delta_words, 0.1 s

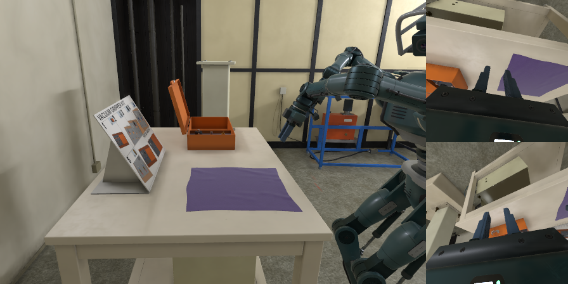R 453 270 1291, -41 91 11, -24 1 -97, 30. L 290 323 1073, -43 90 2, -4 1 -100, 30. Base. Camera 441, 0 31 95, 100 -1 0

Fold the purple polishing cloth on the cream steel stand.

R left 2 down 1 tipaway 0 L left 2 down 1 tipaway 0 B522511517
